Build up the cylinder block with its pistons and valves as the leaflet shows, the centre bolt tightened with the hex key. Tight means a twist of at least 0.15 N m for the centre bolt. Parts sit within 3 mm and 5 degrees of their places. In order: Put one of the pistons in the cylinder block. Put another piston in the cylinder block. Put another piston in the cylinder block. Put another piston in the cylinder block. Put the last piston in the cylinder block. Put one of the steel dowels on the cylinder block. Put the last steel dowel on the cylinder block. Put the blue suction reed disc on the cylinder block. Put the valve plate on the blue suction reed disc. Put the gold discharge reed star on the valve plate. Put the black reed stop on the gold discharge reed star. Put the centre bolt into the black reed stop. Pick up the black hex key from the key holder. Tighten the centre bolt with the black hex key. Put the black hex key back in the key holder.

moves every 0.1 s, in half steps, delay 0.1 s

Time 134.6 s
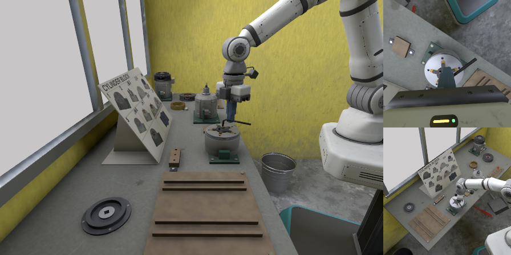C524 R532566409500600500558500418000e613462420

R442500477
R439500507
R449500535
R473500554
R500500562
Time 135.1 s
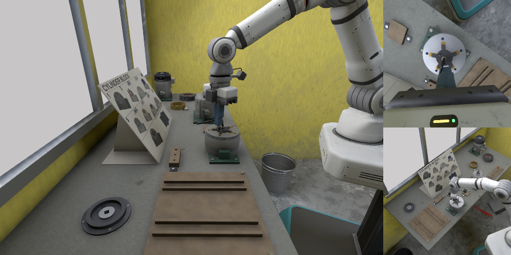C524 R519566408500600500558500418000e602468419

R527500554
R550500537
R560498508
R560498479
R542500454
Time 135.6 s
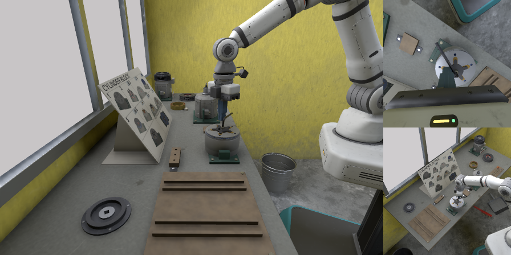C524 R529566416500600500558500418000e611462422

R517502440
R486500441
R459500452
R446500476
R446502500
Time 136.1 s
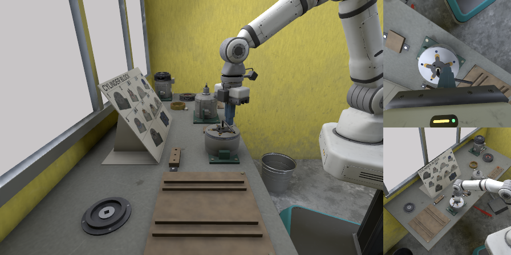C524 R527566403500600500558500418000e607465417

R456500516
R470500521
R484500515
R495500509
hold
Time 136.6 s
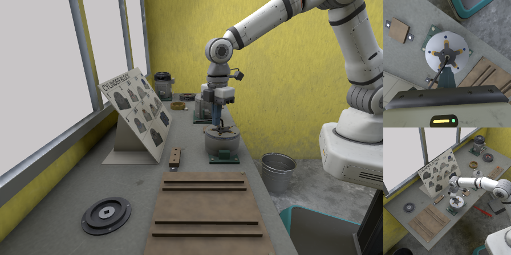C524 R519566406500600500558500418000e602468418

hold
hold
R500500503
R497500506
R496500510
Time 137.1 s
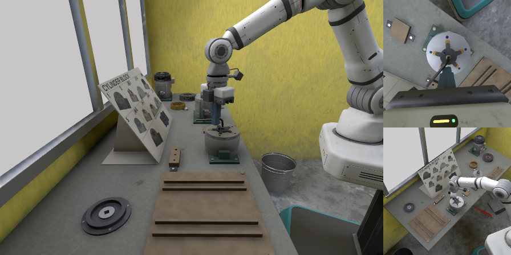C524 R519566407500600500558500418000e602468418

R496500513
R498500511
R498498511
R499498513
R502500513
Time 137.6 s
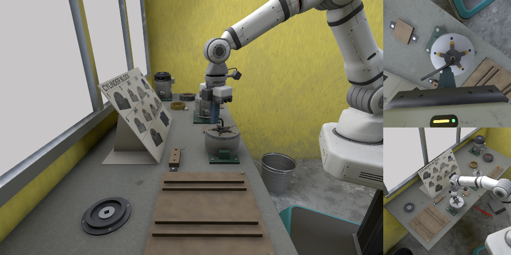C524 R518566410500600500558500418000e602469419

R502500513
R503500511
R503500511
R505500512
R505500512
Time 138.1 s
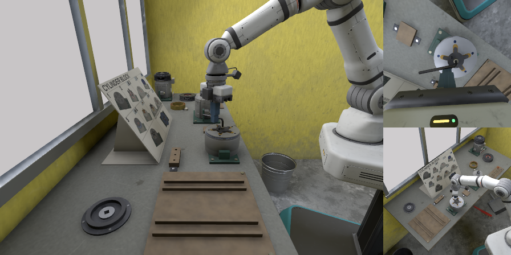C524 R519566413500600500558500418000e602468421

R508500512
R500500500
hold
hold
hold
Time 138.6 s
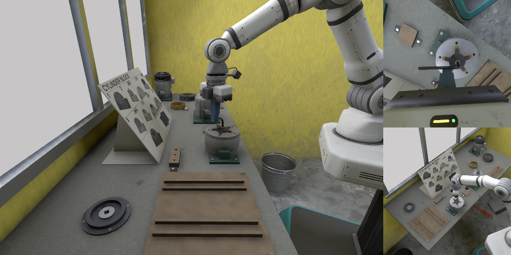C524 R519567414500600500558500418000e602468421

hold
hold
hold
R497482494
R494464492497502500500
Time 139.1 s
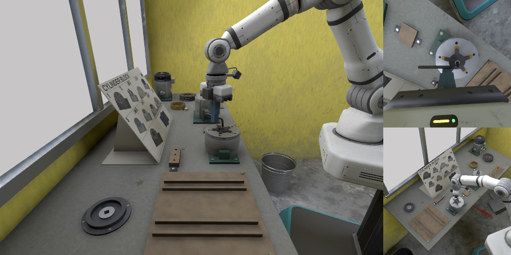C524 R519566413500600500558500418000e603468421

R496448496489512501500
R496442507476526500515
R501448525457544496500
R503462541440560492500
R504478549430568485500
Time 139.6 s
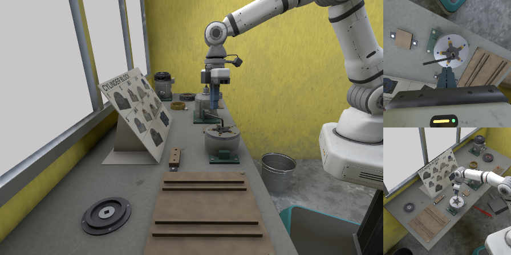C524 R518553417498596473532475409009e607465429

R502492548425568481500
R501506544427568480500
R499514543427566480500
R498522541427564477500
R495532538431560478500
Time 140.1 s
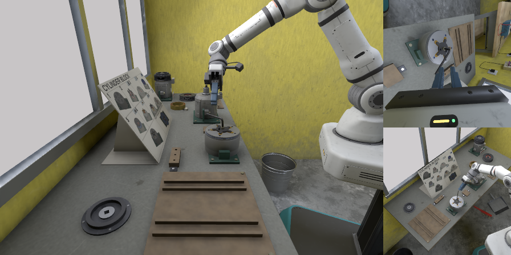C524 R519555429481562424475422442015e604469447

R493536526447548481500
R492534506464532486500
R488526486480516493500
R489520476
R493510481
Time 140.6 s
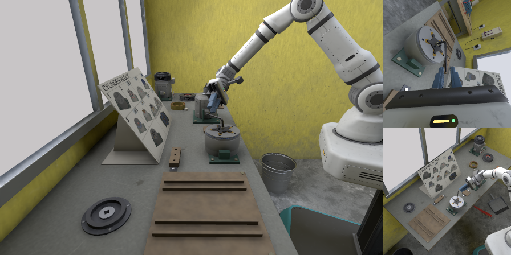C524 R516563430466541415456413476015e599475453

R498504490
hold
hold
R500484500
R501474501
R506480514497496497500
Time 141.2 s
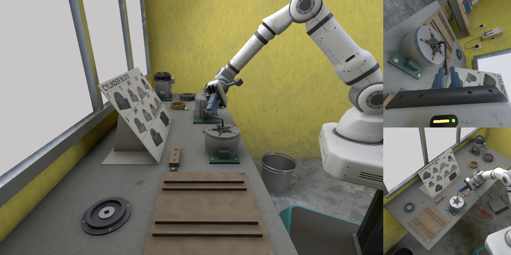C524 R516562429466541415456413476015e599475452

R510496525494494497500
R505510524493494496500
R505514507494494497500
R498514487
R495514479
